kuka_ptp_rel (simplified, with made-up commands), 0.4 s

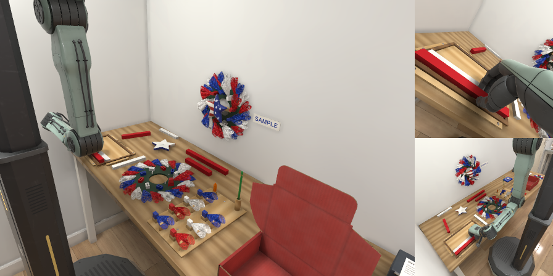R joints -89 -10 101 -47 -93 90, 247 319 837, 18 -1 -98, 98 -5 18, 19, tips 19 36 149, 30 74 149, 8 73 149, -13 51 68. Torso joints 764. Camera -251 -872 1479, 70 59 -41, 66 -75 6

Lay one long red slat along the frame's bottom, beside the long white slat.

PTP_REL {A1 0.04, A2 0.06, A3 -0.08, A4 0.01, A5 0.03, A6 -0.03}
GRIP(20.7)
SET_thumb({thumb_x -0.2, thumb_y -19.4, thumb_z 5.2})
SET_index({index_x 1.0, index_y 7.2, index_z 2.0})
SET_middle({middle_x 0.3, middle_y 11.6, middle_z 3.9})
